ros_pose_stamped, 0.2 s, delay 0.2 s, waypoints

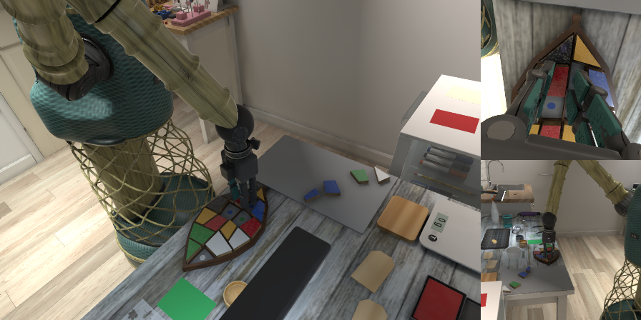R 608 -294 44, 0 0 -100, 87 -49 0, 28. Camera 868 -811 668, -34 68 -65, 93 36 -10
pose: {position: {x: 0.6082, y: -0.2935, z: 0.0441}, orientation: {x: 0.864, y: 0.503, z: -0.002, w: 0.001}}
gripper: {position: 0.0278}

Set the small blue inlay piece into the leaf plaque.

pose: {position: {x: 0.6074, y: -0.2930, z: 0.0476}, orientation: {x: 0.867, y: 0.499, z: -0.002, w: 0.001}}
gripper: {position: 0.0292}
